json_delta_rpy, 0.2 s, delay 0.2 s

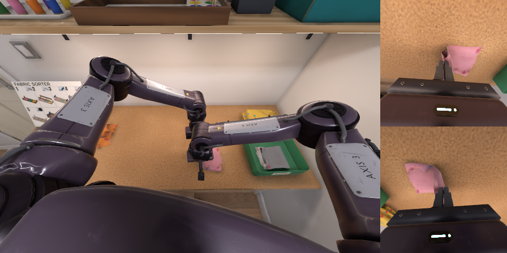R 378 39 108, 25 3 -97, -33 94 -5, 2. L 461 68 98, -18 -12 -98, 34 -94 5, 2. Base. Camera 128 20 728, 57 15 -81, 26 -97 0

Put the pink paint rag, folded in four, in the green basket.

{"right": {"position": {"x": -4.6, "y": 15.3, "z": -15.2}, "rotation": {"roll": -0.1, "pitch": 0.0, "yaw": -0.4}, "grip": 0.00}, "left": {"position": {"x": -3.7, "y": 13.2, "z": -13.8}, "grip": 0.01}}
